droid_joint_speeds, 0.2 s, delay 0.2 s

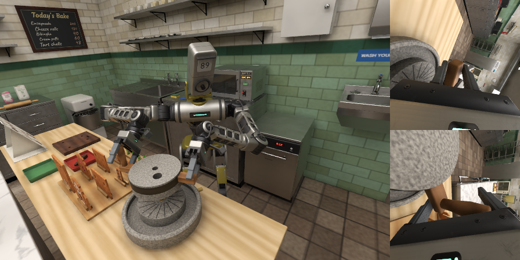R joints 119 61 -104 116 -126 78 -14, 543 -305 1080, 78 -25 -58, 55 -18 82, 105. L joints 73 10 -57 92 25 -77 -44, 608 -37 1057, 83 -28 -48, 46 -15 88, 36. Torso joints 349. Base. Camera 1125 18 1482, -90 -5 -43, -2 100 -8

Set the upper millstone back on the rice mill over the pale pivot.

[-0.13, 0.04, -0.05, 0.06, -0.16, -0.06, 0.11, 0.14, -0.12, 0.03, -0.06, 0.02, -0.10, 0.09, 0.04, 0.76, 0.000, 0.000, 0.000, 0.00]
